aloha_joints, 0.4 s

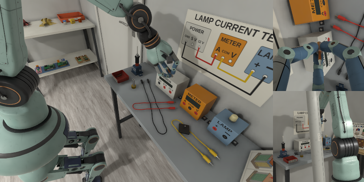R joints 16 3 108 -1 24 -157, 519 -161 1001, 52 -20 -83, -65 54 -54, 4, tips 0 -9 146, 10 6 146, -8 4 145. Torso joints 162. Base. Camera 189 -511 1317, 33 66 -68, 90 -44 1
[0.283, 0.061, 1.886, -0.016, 0.420, -2.747, 0.03, 0.000, -0.009, 0.146, 0.010, 0.006, 0.146, -0.008, 0.004, 0.145, 0.162, 0.000, 0.000, 0.000]

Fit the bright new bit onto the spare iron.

[0.117, -0.029, 1.906, -0.015, 0.471, -2.762, 0.00, 0.000, 0.002, 0.140, -0.005, -0.005, 0.136, 0.006, 0.000, 0.137, 0.162, 0.000, 0.000, 0.000]
